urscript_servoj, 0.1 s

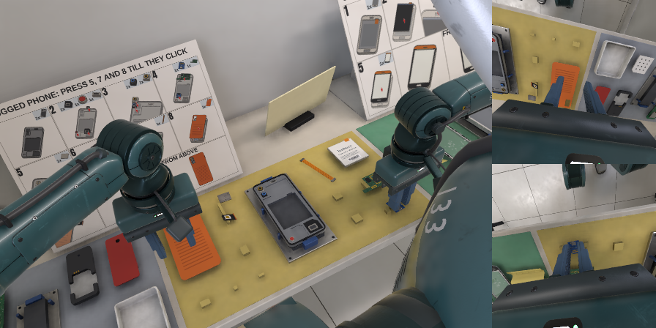R joints 74 53 -97 128 -110 81 -103, 326 -182 844, 0 0 -100, 0 100 0, 15. L joints 91 55 -97 115 88 -85 55, 410 223 932, 0 0 -100, 9 100 0, 39. Torso joints 391. Base. Camera 39 223 1422, 66 -26 -70, -47 -87 -13
servoj([1.2856, 0.9273, -1.6914, 2.2368, -1.9251, 1.4087, -1.7962]) # right
rq_move(221) # right
servoj([1.5942, 0.9605, -1.6865, 2.0110, 1.5384, -1.4790, 0.9571]) # left
rq_move(166) # left
set_torso([0.391])
set_base([0.000, 0.000, 0.0000])

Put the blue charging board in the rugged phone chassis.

servoj([1.2824, 0.9264, -1.6931, 2.2347, -1.9293, 1.4062, -1.7961]) # right
